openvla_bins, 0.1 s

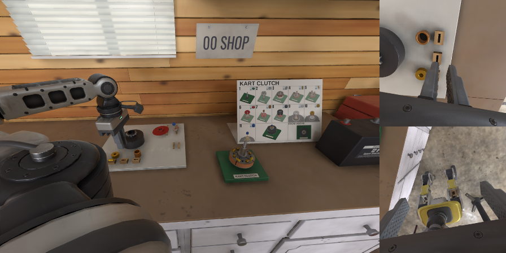R 285 4 21, 0 84 54, 64 42 -64, 110. L -244 61 515, 0 84 54, -5 54 -84, 13. Base. Head 50 33. Camera 448, 0 -84 -54

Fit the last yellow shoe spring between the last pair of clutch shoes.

128 128 128 128 128 128 255 113 132 132 128 122 125 31 128 128 128 128 128
